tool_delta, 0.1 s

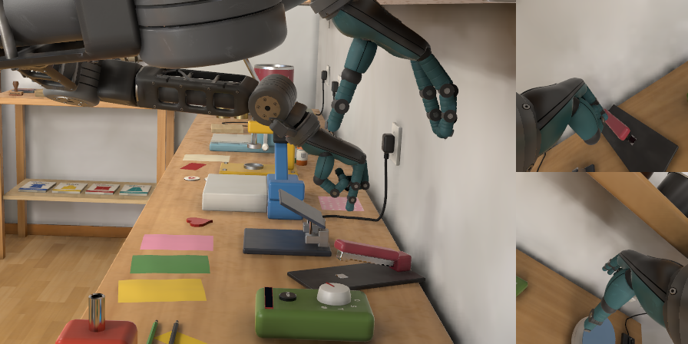R 146 121 894, 0 100 0, 100 0 0, 96, tips 15 -12 123, 21 106 124, 4 106 125, -13 107 122. L 167 328 1372, 17 98 2, -98 17 0, 0, tips 21 -44 80, 17 -48 125, 6 -44 74, -10 -40 66. Camera 465, 1 20 98, 100 -3 0

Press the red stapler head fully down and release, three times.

R500500500 L502516466500500500500t500500500i500500500m500500501r500500500
